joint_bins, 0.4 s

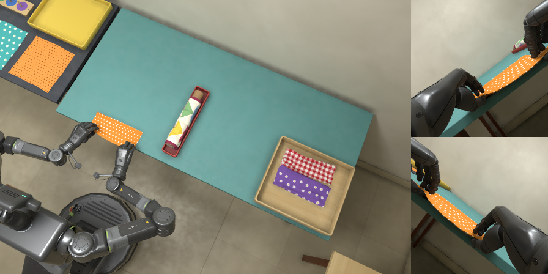R joints 79 48 -106 126 -28 -69 103, 520 -97 19, 69 18 -70, 68 18 71, 11, tips 15 22 125, 21 47 125, 4 50 126, -13 47 122, -28 49 109. L joints 60 45 -84 125 -28 -66 89, 522 85 19, 70 -16 -70, -68 16 -71, 8, tips 15 -36 125, 21 -58 125, 4 -58 125, -12 -54 122, -27 -55 110. Torso joints 186. Base. Camera 302 -620 1626, 25 11 -96, 43 -90 1

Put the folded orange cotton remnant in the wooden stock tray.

128 128 128 128 128 128 128 0 129 146 124 127 122 125 128 126 126 128 128 128 128 128 128 128 128 128 128 128 128 128 2 128 123 128 128 133 128 128 133 128 128 132 128 128 131 128 128 128 128 128
